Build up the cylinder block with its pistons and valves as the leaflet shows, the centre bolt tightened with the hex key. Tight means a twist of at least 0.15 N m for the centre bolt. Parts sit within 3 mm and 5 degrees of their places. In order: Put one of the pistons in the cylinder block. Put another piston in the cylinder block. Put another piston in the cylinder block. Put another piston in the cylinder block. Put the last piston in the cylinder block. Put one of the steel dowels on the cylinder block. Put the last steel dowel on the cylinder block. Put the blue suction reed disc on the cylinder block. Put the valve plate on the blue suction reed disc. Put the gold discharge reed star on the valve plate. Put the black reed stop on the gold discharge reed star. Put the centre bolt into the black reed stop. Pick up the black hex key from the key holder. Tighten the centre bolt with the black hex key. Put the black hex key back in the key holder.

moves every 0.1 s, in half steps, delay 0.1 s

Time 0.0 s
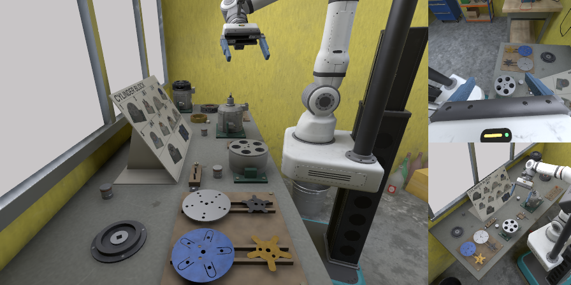C524 R525510427517563424402501479110e604448461

hold
R500490500
R499472501501502501500
R487462526505514507500
R473460562509532511500
R457472596513548509500
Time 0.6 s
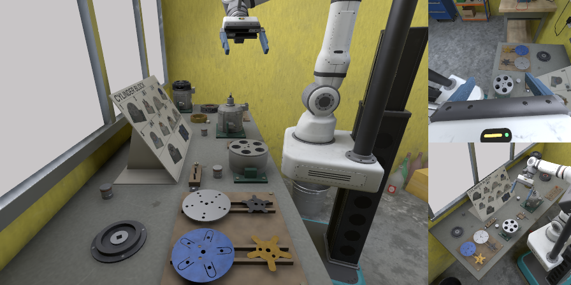C524 R523504431510565425401499486110e607449461

R442488615516560503460
R430506622517564496460
R426520624517562491460
R422534619515560487460
R421546614513558482460
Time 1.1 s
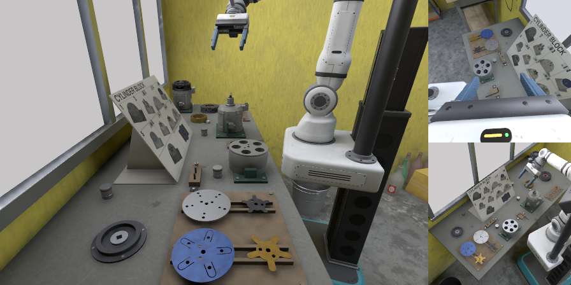C524 R506505463473576440409499541081e605449459

R418554609512556481467
R417562603510554482500
R416570596509552484500
R415574591511550485500
R415578585511548485500
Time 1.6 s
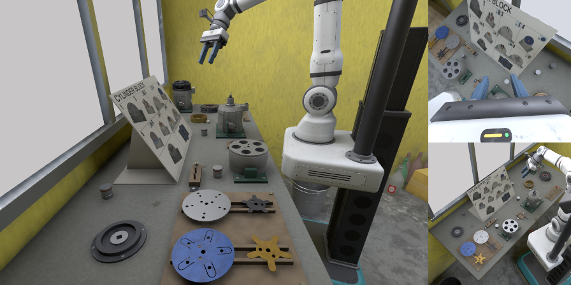C524 R486520488463585462437507577048e587449468

R415582579509546487500
R415586574508544491500
R411590568508542494500
R411592563508540494500
R409592558508536497500
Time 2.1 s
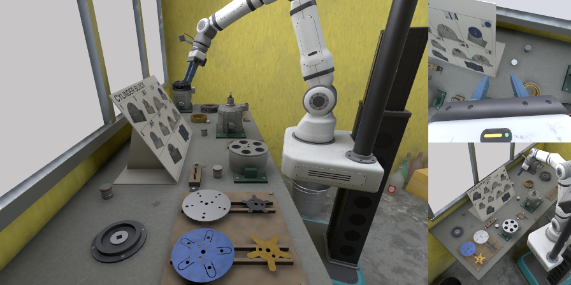C524 R466539506460590480467506594048e570454477

R411594554507532498500
R412596547507530501500
R411600541506528503500
R410600537504524504500
R419596530503518503500
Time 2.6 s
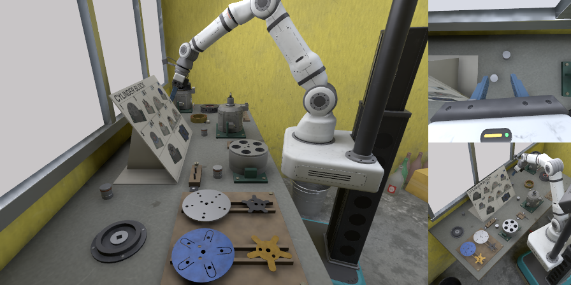C524 R442566520458590497496501600048e542471487

R432586519503512503500
R449568508
R469550502
R484530499501502501500
R493514499
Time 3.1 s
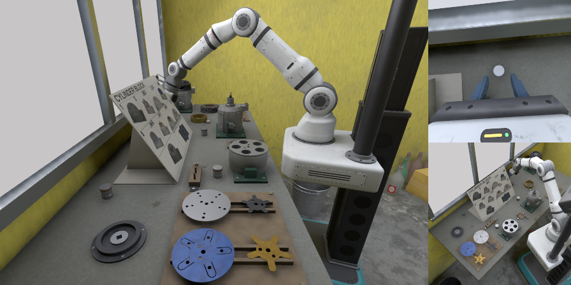C524 R430581523457590501501500600048e530483491

hold
hold
hold
R496504499
R489510498499498501500
R481520497
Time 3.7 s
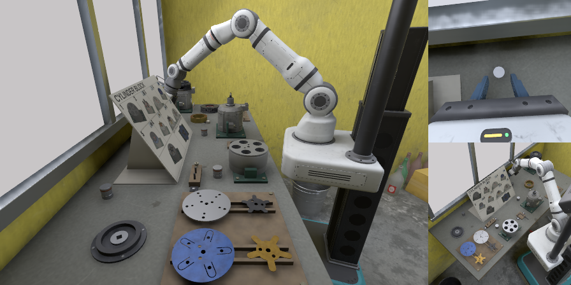C524 R429582522456590501502500600048e529483491

R479526497
R480524498
R487520499
hold
hold
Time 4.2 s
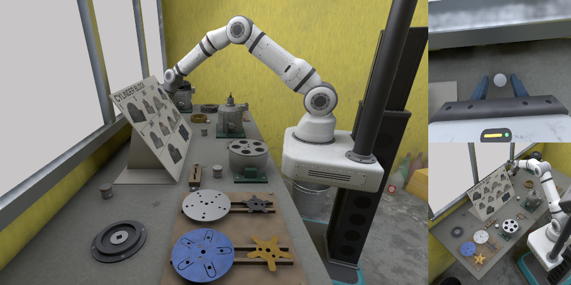C524 R425588522456590500501500600048e525488491

hold
R500500500500500500470
hold
hold
hold
hold
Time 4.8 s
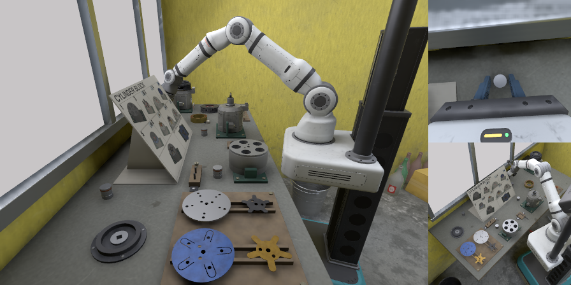C524 R425588522456590500501500600034e525489491

hold
hold
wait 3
R500482500
R503462500
R511438499
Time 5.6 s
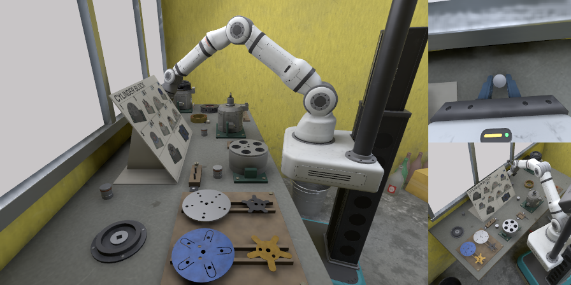C524 R425585522456590500501500600028e526487491

R528428496501498501500
R559422483500494500500
R589426467500490497500
R608434452498486496500
R612446442500482494500
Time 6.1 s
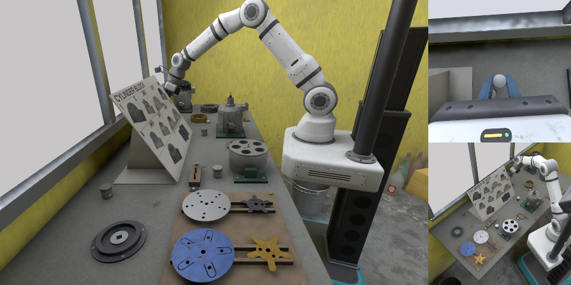C524 R438568517456590498496500600028e537474487

R611458431500480494500
R609464424500476494500
R608468417500474497500
R605472414499472499500
R602476408500470500500
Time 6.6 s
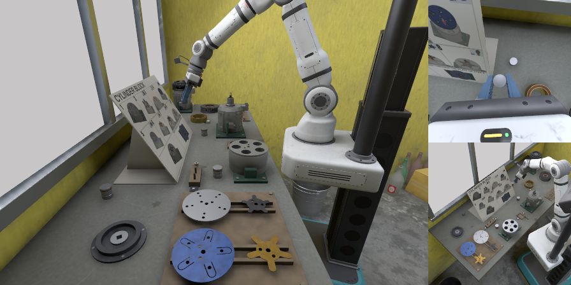C524 R466558499459591491477500597028e561457477

R599480406500468500500
R596482400500464500500
R594486399500462503500
R591490396500460503500
R589492392499458504500
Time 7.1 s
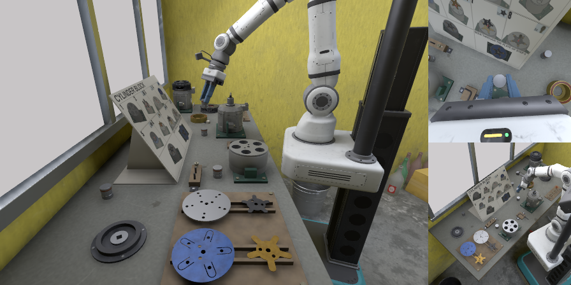C524 R492553472463590479446498584028e589449464

R585494388500456506500
R582498385500454506500
R579502383499450504500
R573508380497448503500
R567514378499446501500
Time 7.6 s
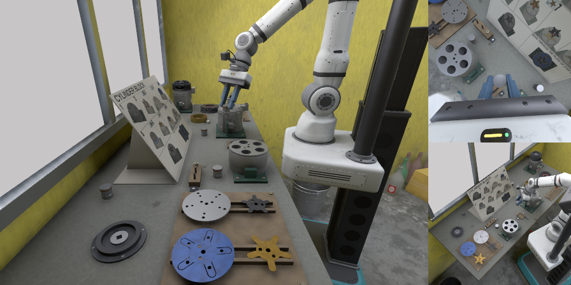C524 R512554442470589465418494556028e606449461

R559520378499446499500
R544534392498452493500
R527546411498460487500
R514546445499476489500
R505538477
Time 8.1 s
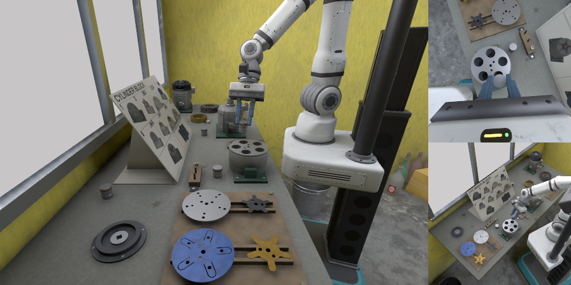C524 R522562418490590457403500523028e596448461

R503524497
hold
hold
hold
R499500499
R499504499
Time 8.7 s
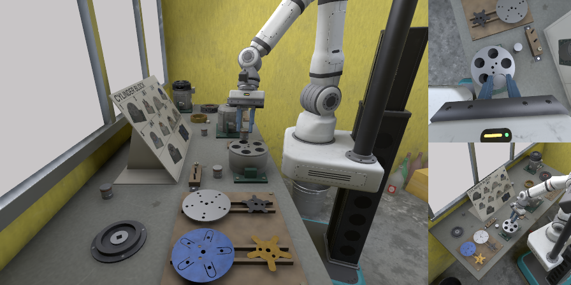C524 R523566418490590457403500522028e593449460

R499506499
R499508499
R499508499
R499508499
R500508500
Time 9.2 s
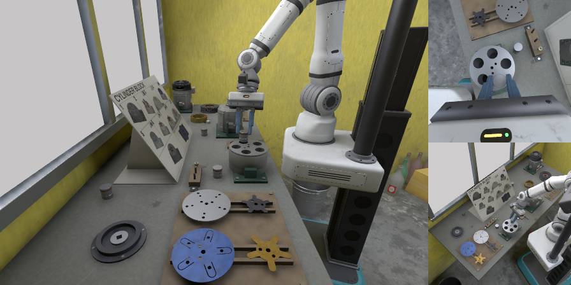C524 R522567417490590457403500522028e591449459

R500508500
R500508500
R500510500
R500512500
R500510500
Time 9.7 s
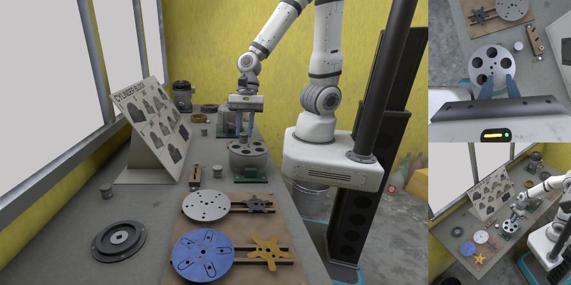C524 R522570417490590457403500522028e589449458

R500508500
R500510500
R500510500
hold
hold
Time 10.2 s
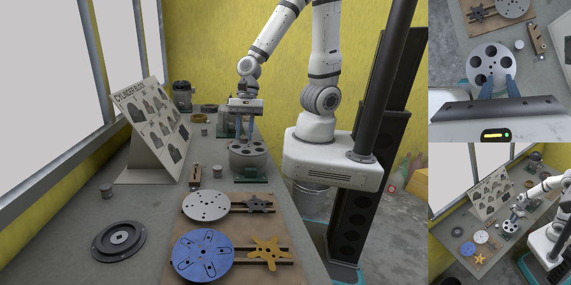C524 R522572417490590457403500522028e587449458

hold
R500500500500500500510
hold
hold
hold
R500490500
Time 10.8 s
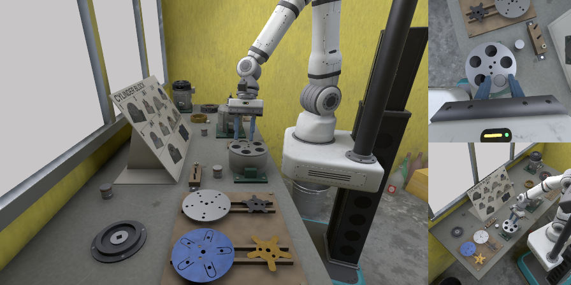C524 R522572417490590457403500522038e586449458

R500474500
R497458516499506504500
R492446544498518509500
R483446579498532511511
R473452605499544513500
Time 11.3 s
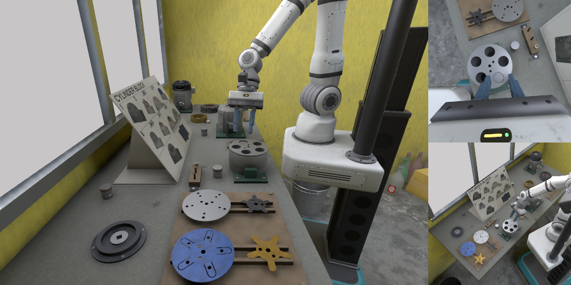C524 R521563423483589457405497530038e600448462

R461462621499552510500
R453470627500554506500
R444478627501554501500
R438486625501552499500
R434494624500550497500
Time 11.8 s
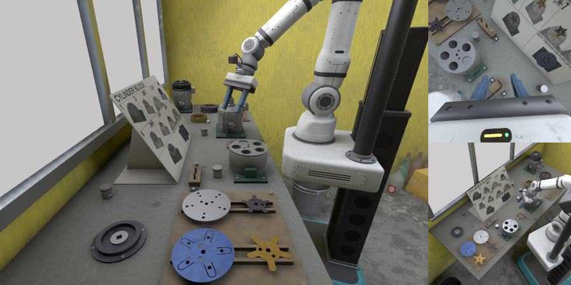C524 R512555451463587468424492565049e607449461

R428502621500546494500
R421510614500542494500
R415516609500538494500
R410522605498534496500
R406528598498530496500
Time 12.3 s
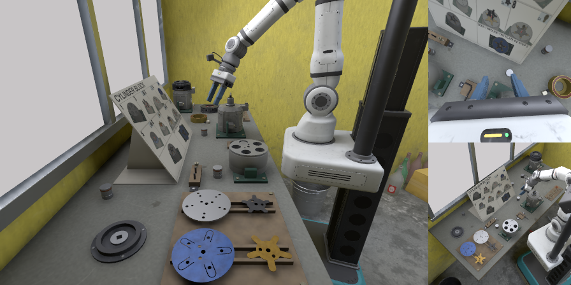C524 R494556481457588482454496589049e589449465

R401536591498526496500
R398542583498522496500
R395550575499518499500
R393556565500516500500
R401558550500512500500
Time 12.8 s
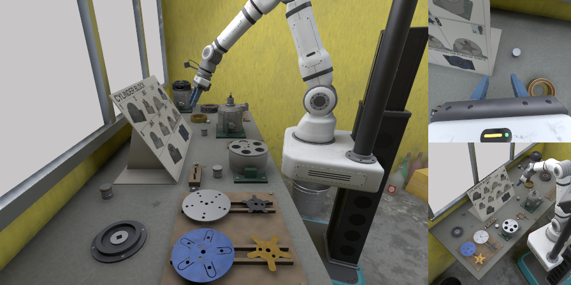C524 R467566505457590490475499597049e557460481

R415558534499508499500
R439554517
R463546505
R480530498
R491516498
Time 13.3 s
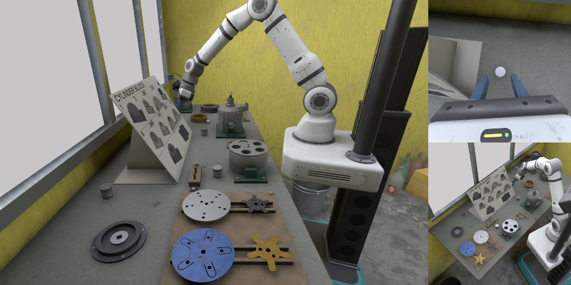C524 R451578512458590491480501598049e544469486

hold
hold
hold
R497506497
R494516497
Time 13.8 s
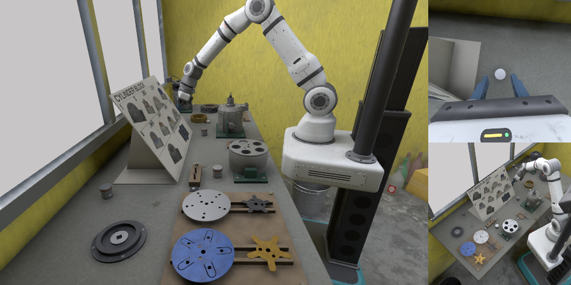C524 R450580511457590491480500598049e542471487

R489528498501502501500
R483532498
R484530497
R490522499
R497510500
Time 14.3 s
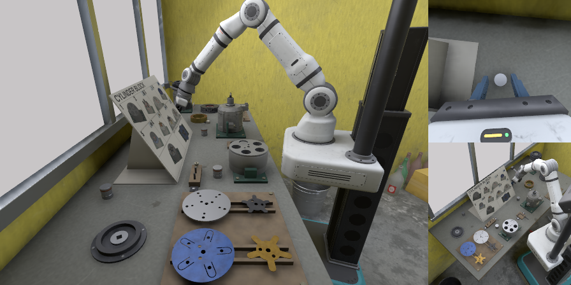C524 R446588511457590492481500598049e537475488

hold
hold
R500500500500500500470
hold
hold
hold
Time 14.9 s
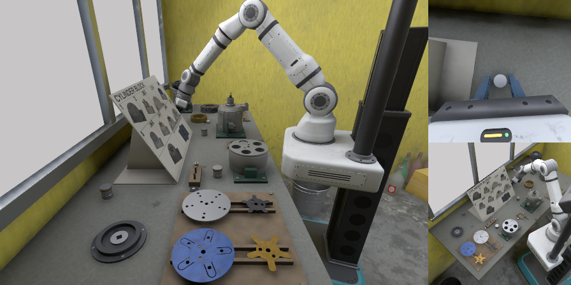C524 R446588511457590492481499598034e537475488

hold
hold
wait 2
R500482500
R501464499
R510440498500500503500
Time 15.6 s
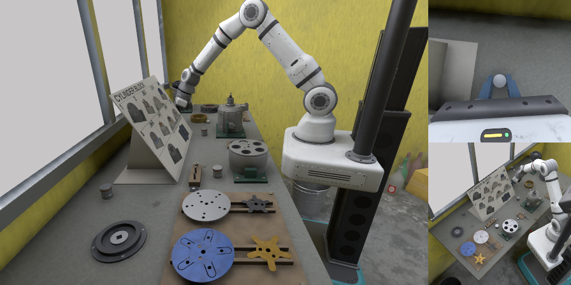C524 R446585511457590492481499598028e538474487

R524428495
R553422480500498503500
R580424462501496501500
R596434441501494501500
R597444429500490500500
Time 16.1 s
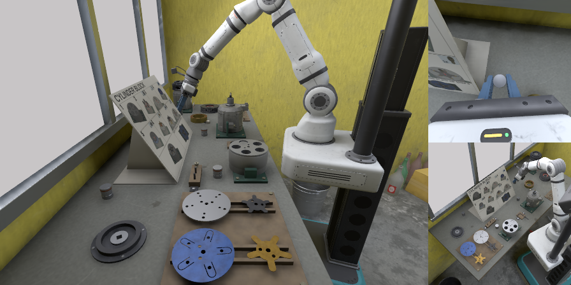C524 R461567503455589492479498598028e557460479

R595454419500486500500
R592460413500484500500
R589466405500482500500
R586472399500478500500
R582478394500474503500
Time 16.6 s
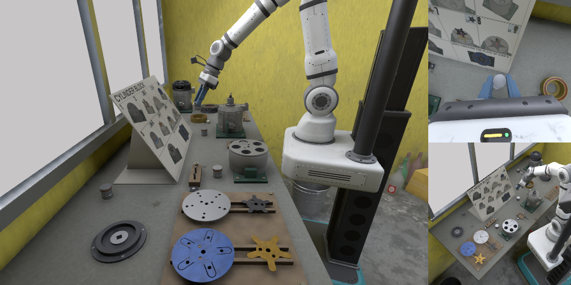C524 R483557481455588486465497594028e582450467

R579482391500472503500
R575486387500470503500
R571488383500466503500
R566492379500462503500
R562496378499460501500
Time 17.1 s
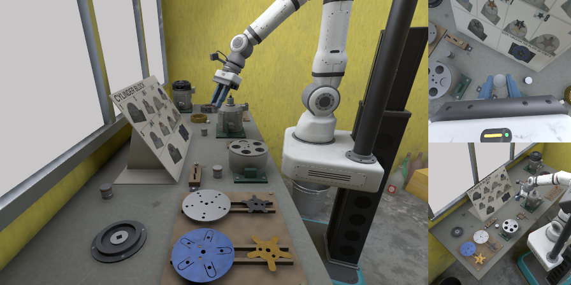C524 R502553452458587476442494581028e603448461

R556502375499458501500
R552506371499454499500
R544514370500454497500
R535524372500456494500
R520538389501462490500
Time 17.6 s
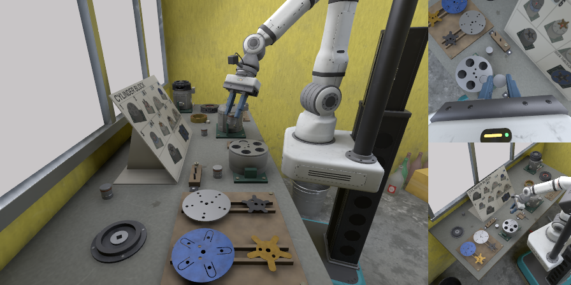C524 R513555423468588464418494557028e605448463

R508548410502470486500
R500546449
R500538479
R503522497500498500500
R500510500
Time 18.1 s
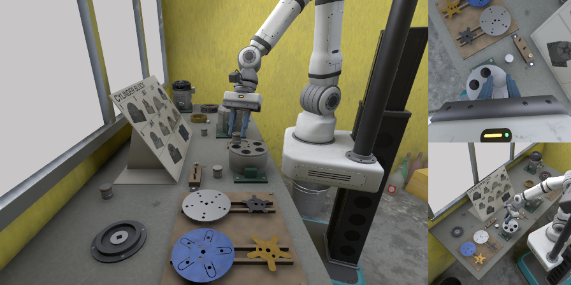C524 R515566408481590460409500542028e589449457

hold
R500500500
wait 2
R499502501
R497506500
R497508500
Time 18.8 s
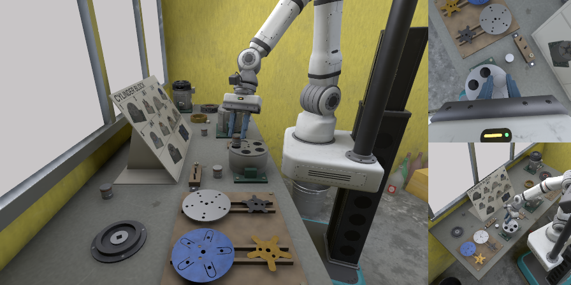C524 R515567408481590460409500542028e587449456

R500510500
R501510501
R500510500
R500508500
R500512500
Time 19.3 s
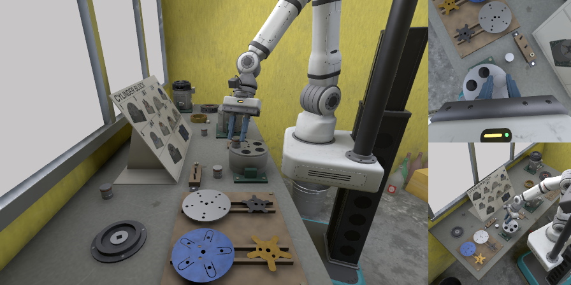C524 R515569408481590460409500542028e586449456

R500510500
R500512500
R500514500
R499516499
R499514499
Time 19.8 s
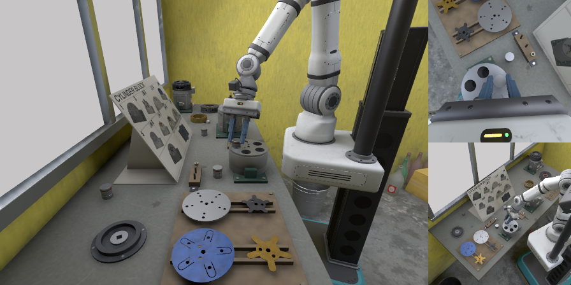C524 R515571408481590460409499542028e584450455

hold
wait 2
R500504500
R500500500500500500510
hold
hold
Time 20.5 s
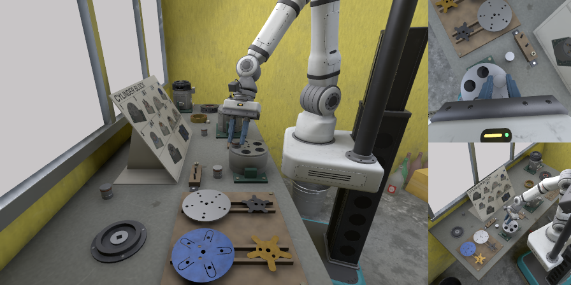C524 R515571408481590460409500542028e584450455

hold
R499498499
R500490500
R500484500
R500480500
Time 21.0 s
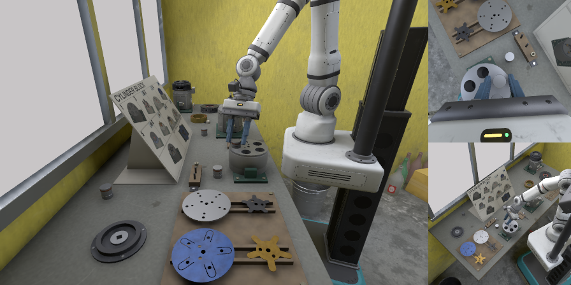C524 R515570408481590460409500542038e585450456

R500482500500500500463
R500488497
R501494496
R500498494500500497500
R500502497
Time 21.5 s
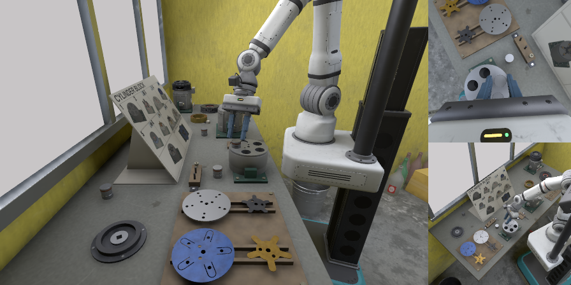C524 R515567408481590460409500542027e587449456

R500508500500500500500
R501514501
R501520501
R501528501
R500536500
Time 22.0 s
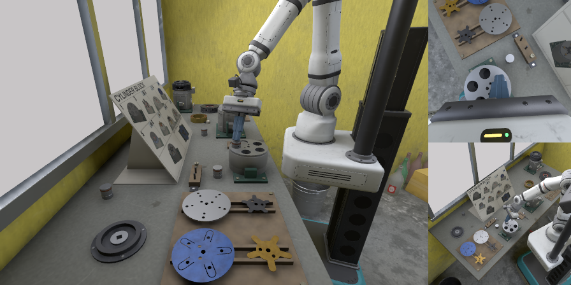C524 R515568408481590460409500542000e586449456

R500538500
R500534500
R500528500
R500520500
hold
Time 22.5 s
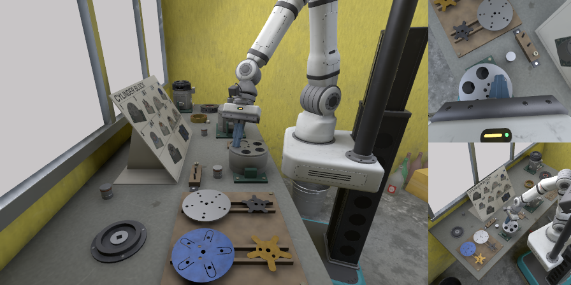C524 R515574408481589459409500542000e581450454

hold
R500502500
R501484501
R509466514503500500500
R520456529504500501500
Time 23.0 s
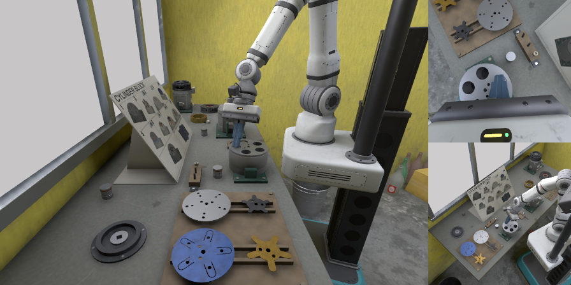C524 R515572408482590460409500542000e585450455

R531466544508500497500
R535482548511500494500
R524502533
R509516511506500497500
R500516497
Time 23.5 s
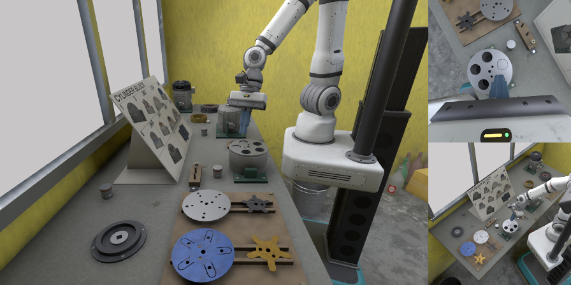C524 R522567417484592465409500542000e594449459

R498508496
hold
hold
hold
R500486500
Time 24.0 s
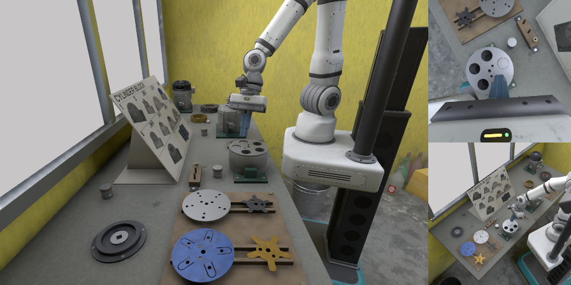C524 R521569416484593466409500542000e592449459

R500476503
R503478508
R505492512
R505506510499500499500
R502514504
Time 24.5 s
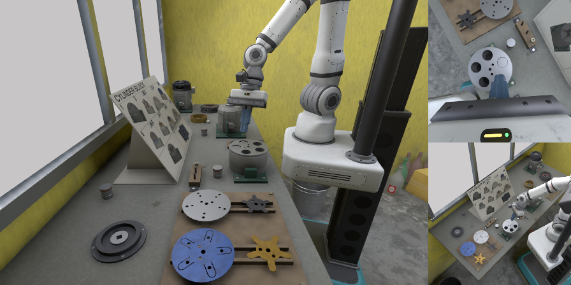C524 R522565418484593466409500542000e596448460

R500520500
R500526500
R500528500
R500528500
R500526500
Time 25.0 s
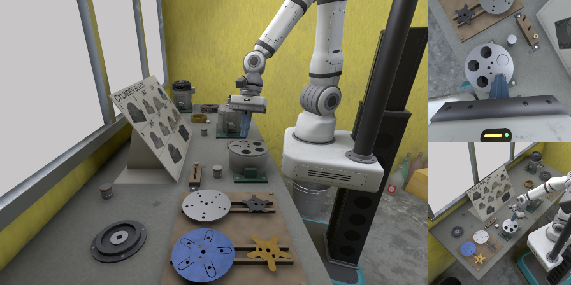C524 R522571418485593466409501542000e592449459

R501526499
R500524500
R500520500
hold
hold
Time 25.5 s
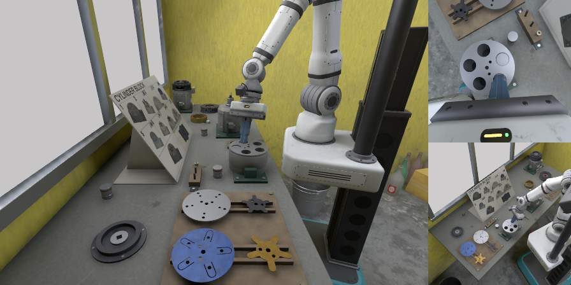C524 R522575418484592465409500542000e587449457

hold
R501498501
R500480497
R495462479497500506500
R484456456494502513540
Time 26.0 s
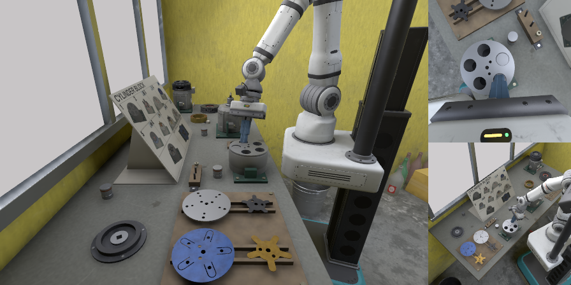C524 R522573418485593465409500542000e591449458

R458466424488508519540
R433478401484516521540
R411488395484526523540
R404492403486534522540
R420496430491530516500
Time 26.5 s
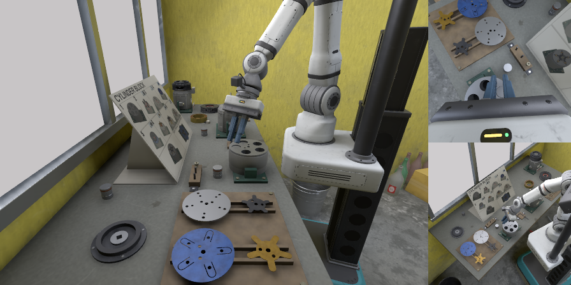C524 R510567399467585460415491551017e586450454

R444496458495524512500
R458494472496520510500
R461494475498520509500
R459498474497518506500
R458498472497520506500
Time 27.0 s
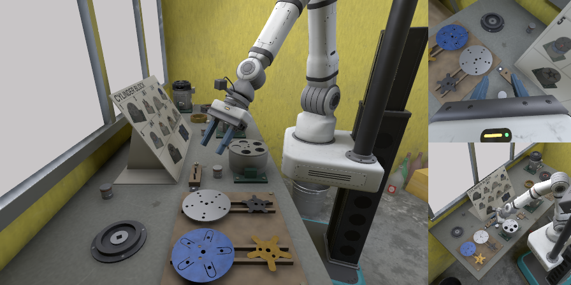C524 R493566386449578465431486571048e575453443

R433498464499534507500
R404500454500552508500
R386506451500564506500
R379508452499570501500
R375510460494572495500
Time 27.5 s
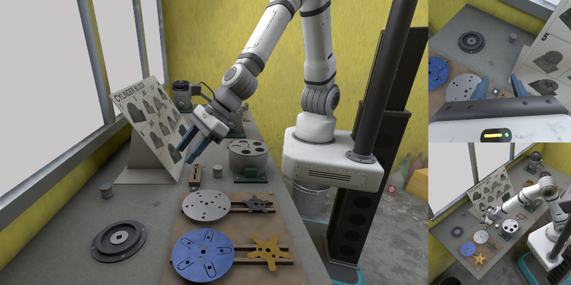C524 R475567377436575484459483590048e565460431

R374514467491572489500
R374520478485568487500
R378524486479560484500
R388532501481548485500
R407538513484536488500
